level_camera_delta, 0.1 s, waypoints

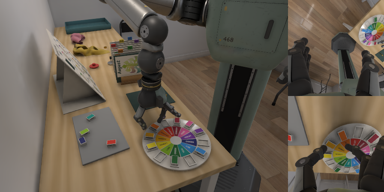R 12 451 506, 0 100 0, 87 0 49, 44, tips 0 -32 145, 23 101 131, 0 30 147, -23 98 133. L 342 196 304, 0 100 0, -83 0 56, 126, tips 0 76 145, 23 -74 147, 0 -74 147, -23 -74 147. Base. Camera 515, -2 56 83, 100 3 0

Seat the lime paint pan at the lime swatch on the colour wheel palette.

R446500502500495500501t500500500i500502498m500500500r500505495 L500500500500500500500 B500500500
